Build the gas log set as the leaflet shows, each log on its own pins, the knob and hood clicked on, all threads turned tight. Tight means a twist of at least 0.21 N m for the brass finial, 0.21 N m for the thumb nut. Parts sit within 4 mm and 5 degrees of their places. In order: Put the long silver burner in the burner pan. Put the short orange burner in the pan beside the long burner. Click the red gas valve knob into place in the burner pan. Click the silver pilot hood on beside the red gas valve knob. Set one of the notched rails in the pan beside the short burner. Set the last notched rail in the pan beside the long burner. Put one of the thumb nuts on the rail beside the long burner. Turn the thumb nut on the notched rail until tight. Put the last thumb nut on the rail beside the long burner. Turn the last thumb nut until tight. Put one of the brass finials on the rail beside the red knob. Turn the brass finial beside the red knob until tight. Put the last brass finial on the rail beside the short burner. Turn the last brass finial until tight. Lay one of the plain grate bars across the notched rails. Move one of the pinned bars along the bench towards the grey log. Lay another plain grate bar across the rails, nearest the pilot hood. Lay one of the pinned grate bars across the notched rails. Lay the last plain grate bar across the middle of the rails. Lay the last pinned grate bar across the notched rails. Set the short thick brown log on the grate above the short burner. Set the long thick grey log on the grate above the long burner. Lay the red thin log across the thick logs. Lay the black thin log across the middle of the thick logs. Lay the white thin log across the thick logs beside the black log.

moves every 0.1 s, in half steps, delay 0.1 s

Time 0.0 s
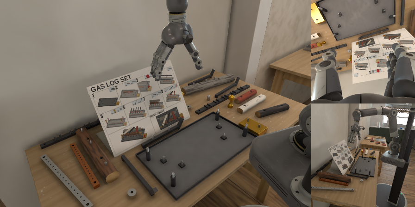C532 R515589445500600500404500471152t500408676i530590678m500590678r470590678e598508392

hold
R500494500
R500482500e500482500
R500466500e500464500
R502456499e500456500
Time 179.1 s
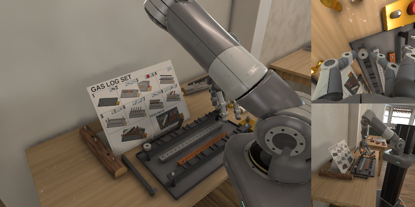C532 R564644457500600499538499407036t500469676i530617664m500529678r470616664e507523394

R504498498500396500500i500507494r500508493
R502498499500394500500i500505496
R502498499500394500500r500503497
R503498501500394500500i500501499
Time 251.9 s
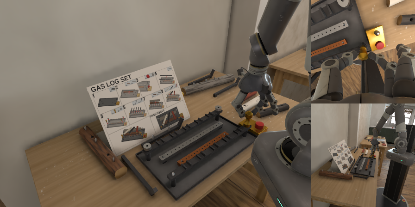C532 R585633430500600501598499521033t500471675i530608669m500527677r470607670e575487368

R468504578500518500500i500514489r500515489
R458506597500526500500i500507494r500509493
R452506609500530500500i500505496m500501500r500506495
R446506611501532502500
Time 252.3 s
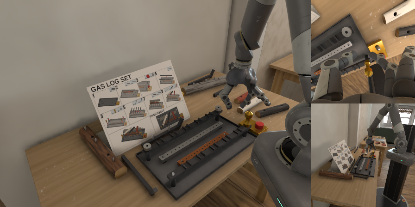C532 R576635450501600500600499502036t500469676i530620661m500529678r470623658e564495382

R443506608503534501500i500505496e455546564
R440506605503536501500
R434506603503538501500
R427506600503540501500
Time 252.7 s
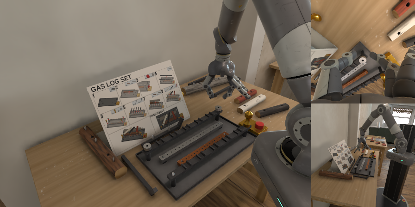C532 R562636474501600500597499474037t500469676i530623659m500529678r470625657e553507396

R422504595503544501500i500502498
R414504585503548501500
R406506576503550501500
R403508559503550501500i500503497
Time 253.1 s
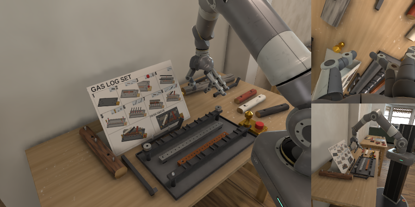C532 R542637493501600500581499441037t500469676i530622659m500529678r470625657e540523406

R409508542501548502500
R428508525501538502500
R451506512503524501500
R476504504503512501500
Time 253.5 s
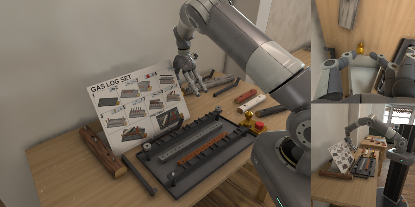C532 R527639500500600499562499421037t500469676i530622659m500529678r470625657e533532408

R494500500
hold
hold
R503514501500498500500
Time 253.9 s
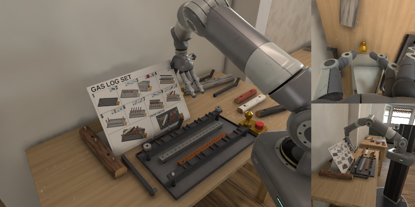C532 R525639500500600500559500419037t500469676i530622659m500529678r470625657e531534408

R504530505500494500500
R502540504
R501540502e505514513
R501528497e506508510
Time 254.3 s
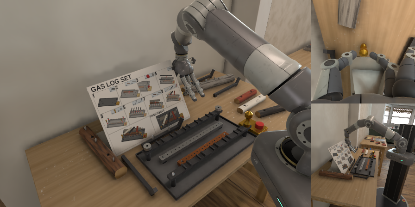C532 R525647501500600500561500421037t500469676i530622659m500529678r470625657e531537411

R502510499t500504500i500502498m500496500e502504504
R499502498t500505500m500495500e498502501
R501502497t500505500m500495500
Rt500505500i500503497m500495500
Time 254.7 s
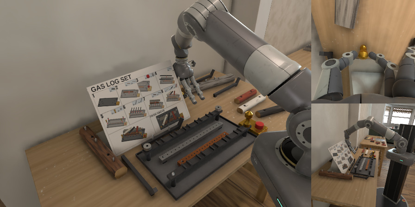C532 R526649500500600500561500421029t500473676i530621660m500525678r470625657e532538411

Rt500505500m500495500
Rt500501500m500499500
Rt500505498i500502498m500492497r500499501
Rt500510496i500499501m500484494r500495504
Rt500514495i500495504m500479492r500491507
R502498499498498501500i500493506r500492507
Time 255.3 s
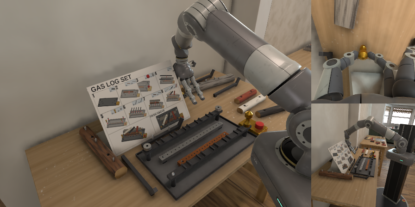C532 R526649500500600500561500421024t500475676i530619662m500523678r470621660e532538411

R508488499500490500500i500492506r500492506
R519478499500478500500i500493505r500492506
R534472494500460500500i500495503r500492505
R549472493500444500500r500492505
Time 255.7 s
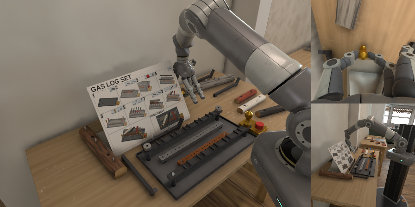C532 R529647500500600500571500429024t500475676i530608670m500522678r470611668e535534411

R558472489500426500500i500501499r500492505
R565470484500412500500r500492504
R564470476498404501500
R559470471498402501500r500496502
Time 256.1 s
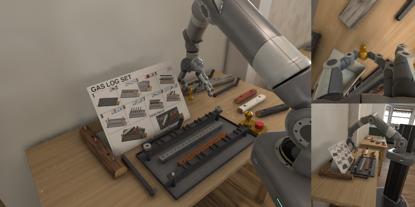C532 R542641497500600500598500483024t500475676i530603673m500522678r470601673e547523410

R552470468500402500500r500495502
R545470462500400500500
R538470456499400498500
R532470452499402498500
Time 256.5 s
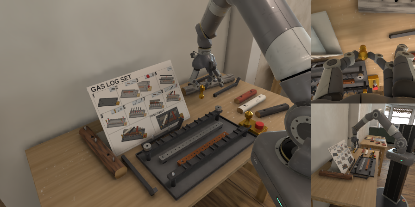C532 R553634489500600500582500557024t500475676i530603673m500522678r470596676e559511405

R524470447497402499500e552454463
R517470441497400499500
R511470437500400500500
R502472432500402500500
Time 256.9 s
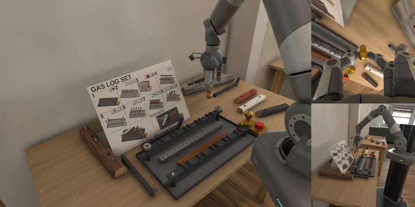C532 R558628477501600501519499598024t500475676i530603673m500522678r470595676e569501395

R495478426497402499500
R491486421497402499500
R483494418497402499500
R477496412497400499500
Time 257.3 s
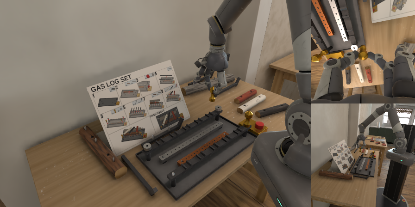C532 R557624460501600501446499584024t500475676i530603673m500522678r470595676e575493382

R468500407497400499500
R461502401500402500500
R453502396498402501500
R449500393497402499500
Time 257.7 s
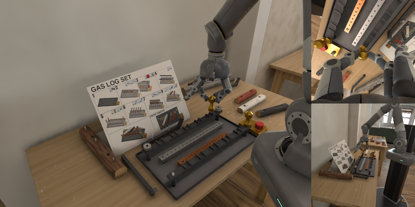C532 R549625439500600502402500522024t500475676i530603673m500522678r470595676e577488369

R442502392497404499500
R439502389498408501500
R435502390498412501500
R434502393498416501500
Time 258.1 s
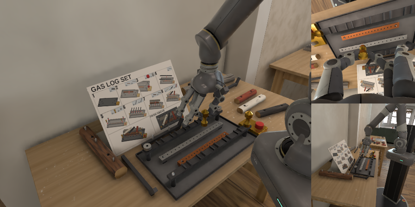C532 R536625414500600501413501450023t500475676i530603673m500522678r470595676e577485356

R430502395498420501500
R429502395498424501500
R428502394498426501500
R427502398498430501500
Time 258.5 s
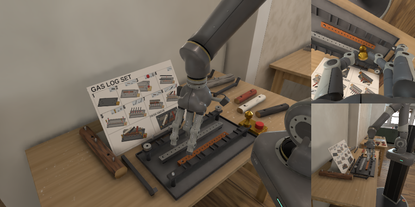C532 R521626391500600502459501409023t500476676i530603673m500522678r470595676e575484350

R431506407498436501500
R438508419496446502500e473504524
R455510443496464502500e475504530
R471510467496480502500e479506524
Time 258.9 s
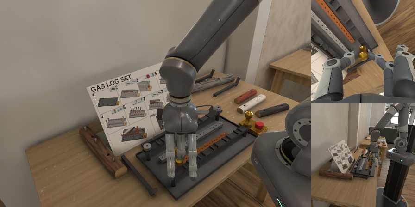C532 R508628371500600501504501400023t500476676i530603673m500522678r470595676e570485353

R484506483498490501500e488506512
hold
hold
hold
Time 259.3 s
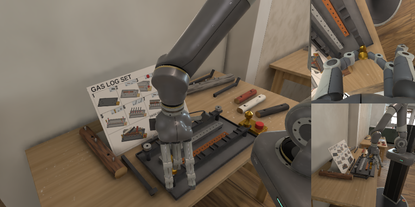C532 R505629368500600501511501401023t500476676i530603673m500522678r470595676e569486355

hold
R500500500
R501504502499500503500
R500508504500500504500
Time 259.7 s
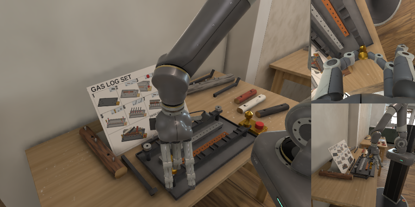C532 R505629368500600500510500401023t500476676i530603673m500522678r470595676e569486355

R500508504
R500508500501500502500
R500510500
R500510500
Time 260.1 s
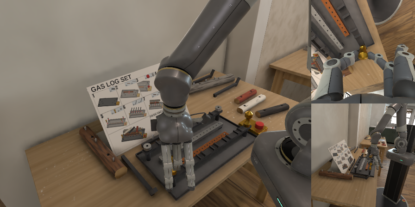C532 R505632368498600500510501401023t500476676i530603673m500522678r470595676e568486357

R500508500
hold
hold
R500502500500540500500t500514495m500479492r500499501
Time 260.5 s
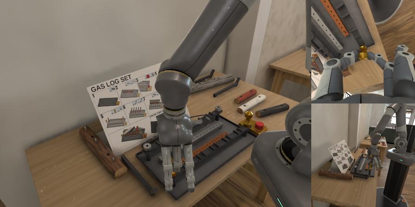C532 R505633369497600500510501401023t500476676i530603673m500522678r470595676e567486358

R500502500500580500500t500515495m500478492
R500502500500594500500m500477491
R500502500500596500500
R500502500502596499500
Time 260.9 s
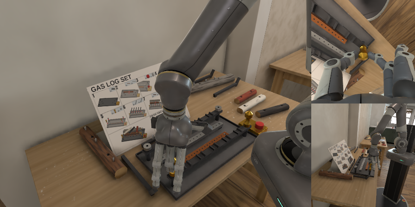C532 R505633368498600501455500411023t500476675i530603673m500522678r470595677e566486356

R500502500502594499500
R501502502500594500500
R501502502500598500500
R501502502500600500500
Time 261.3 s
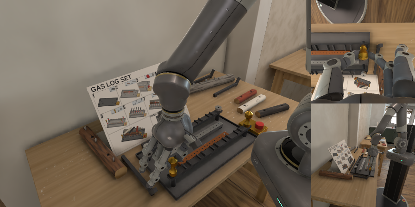C532 R504633368499600503407500463023t500476675i530603673m500523678r470595677e565486354

R501502502500598500500
R503502501499598498500
R503502501499600498500
R503502501499602498500
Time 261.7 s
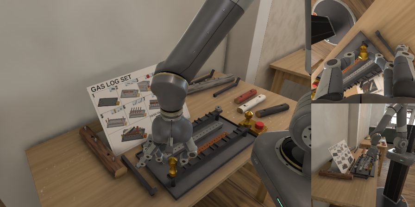C532 R504633368501600502407501537023t500476675i530603673m500523678r470595677e563486353

R503502501500604500500
R503502501500604500500
R504502500499604498500
R504502500499604498500
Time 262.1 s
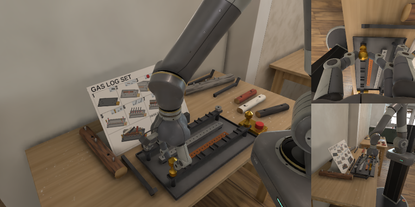C532 R504633368502600500461500592023t500476675i530603673m500522678r470595677e562487352

R504502500499604498500
R504502500499604498500e500502504
R504502500499604498500
R504502500500604500500
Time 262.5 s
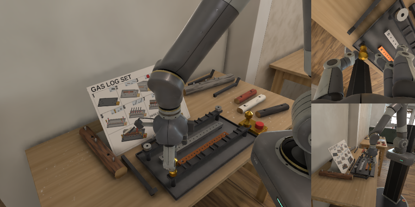C532 R504633369502600499529501596023t500476675i530603674m500522678r470595677e562487352

R504502498500602500500
R504504498500602500500t500510497i500503498m500485495
R504504498499602498500t500502499i500501499m500496499
R504502498499596498500t500499500i500501500m500501500
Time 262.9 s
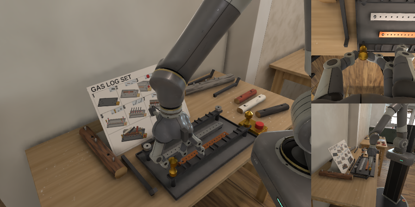C532 R504633369500600498588501547023t500476676i530603674m500522678r470595677e562487351

R504504498500562500500t500498500m500502500
Rt500497500m500503500
Rt500495500i500504497m500504500r500504498
Rt500495500i500512492m500504500r500517491
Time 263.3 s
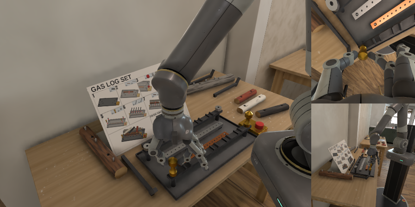C532 R504633369499600498600501502030t500472676i530603674m500525678r470595677e562486350

R500500500500500500500i500516488r500520488
R500498500500478500500t500499500i500516488r500520487
R500498500500438500500r500513490
R498500501500410500500i500507494r500510492
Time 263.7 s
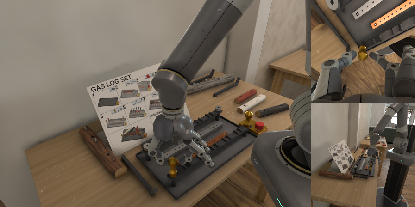C532 R505633369500600498599501516037t500469676i530619662m500529678r470616664e562486350

R499500503500402500500r500507494
R498500501500400500500i500503497
R500500500500398500500
R500498500500398500500
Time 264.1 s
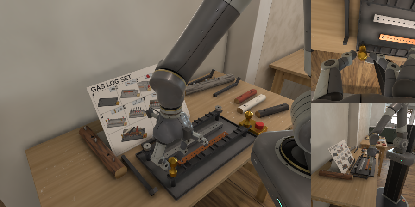C532 R504633369501600498561501580037t500469676i530624657m500529678r470624657e562487352

R498498501501398502500
R498500501501398502500
R499500498500400500500
R499500498500400500500e505500511
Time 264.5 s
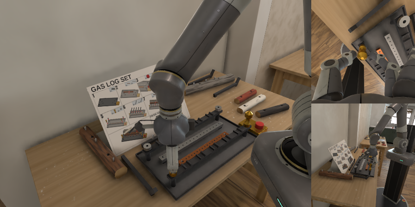C532 R504633369502600500485500599037t500469676i530625657m500529678r470624657e562487352

R500500500500398500500
R501498502498398501500
R499498498498402501500
R501500497500404500500
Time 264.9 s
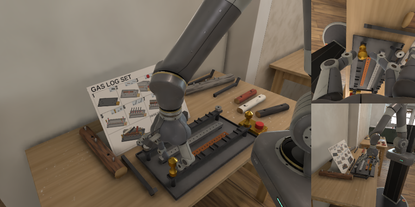C532 R504633369501600501420500560037t500469676i530625657m500529678r470624657e563487354

R502500499500402500500
R501500502498402501500
R501500502498404501500
R500500500500404500500
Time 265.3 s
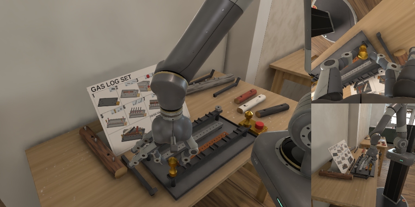C532 R504633369500600501401500488037t500469676i530625657m500529678r470624657e564487355

R500500500500404500500
R500500500500404500500
R500500500500404500500
R500498500499404498500e504502516
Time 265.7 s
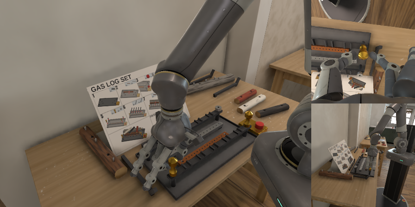C532 R504633369499600501436500423037t500469676i530625657m500529678r470624657e565487356

R500498500499404498500
R501500502498402501500
R502500499498400501500t500502500m500499500
R502500499500400500500t500505500m500496500
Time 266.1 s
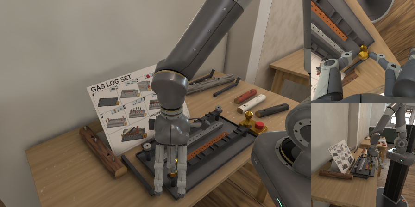C532 R504633369500600500507500400036t500469676i530625657m500529678r470624657e566487359

R500500500502398499500t500505500
R500500500500426500500t500505500m500496500
R500500500499470498500t500505500m500496500
R500500500500494500500t500505500m500496500
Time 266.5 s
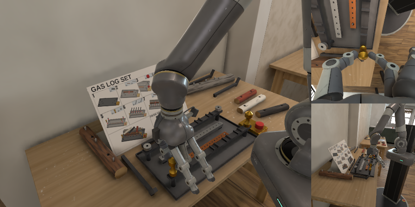C532 R504633369500600500564500423028t500474676i530625657m500525678r470624657e566487361

R500500500500500500500t500501500m500499500
Rt500506498i500497503m500490497r500497503
Rt500512495i500494505m500482493r500493506
R500500500500528500500t500516494i500493506m500477491
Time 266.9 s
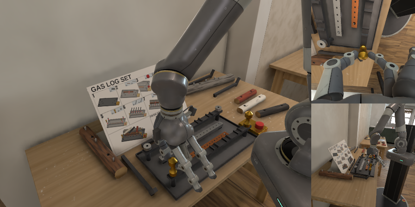C532 R504633369501600500565499424025t500475676i530623658m500523678r470624658e566487361

R500500500500570500500t500515494i500492506r500492506
R500498500500594500500t500515494i500492506m500477491r500492506
R500498500500598500500i500492506r500492506
R500498500500600500500i500492505r500492505
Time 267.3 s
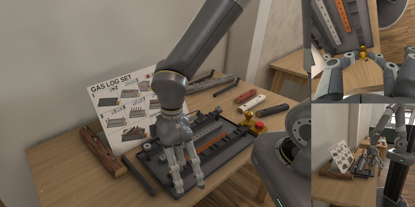C532 R504633369500600499516499401023t500476675i530614665m500523678r470614666e565487359

R498498501502600499500i500492505r500492505
R498498501502600499500t500515495i500492505r500492505
R498498501500600500500i500492505r500492505
R498498501500600500500i500492505r500493504
